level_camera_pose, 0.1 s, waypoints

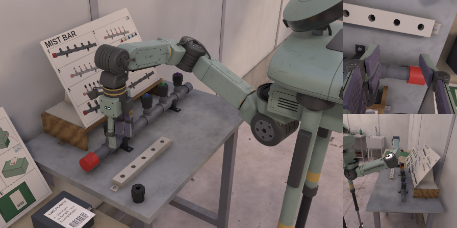R -154 670 954, 0 100 0, -40 0 -92, 56. Base. Camera 798, 0 53 85, 100 0 0
R462668488500600500460500408056 B500500500

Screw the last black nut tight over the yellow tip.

R467670481500600500505500400056 B500499500
